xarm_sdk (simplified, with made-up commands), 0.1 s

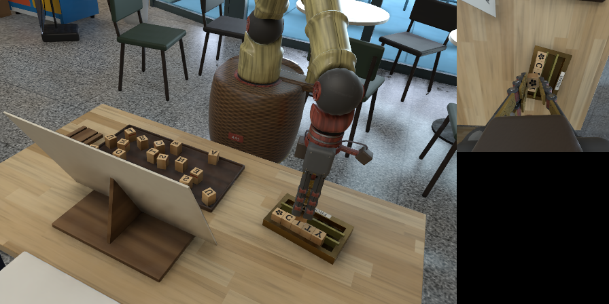R 649 350 115, -1 -1 -100, -99 -10 1, 25. Base. Camera 1265 405 668, -75 -30 -59, -42 90 7
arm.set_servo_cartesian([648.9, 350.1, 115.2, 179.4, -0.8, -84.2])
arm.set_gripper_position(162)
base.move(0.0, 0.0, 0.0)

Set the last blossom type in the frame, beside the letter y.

arm.set_servo_cartesian([651.9, 396.1, 106.7, 179.9, -0.5, -94.2])
arm.set_gripper_position(2)
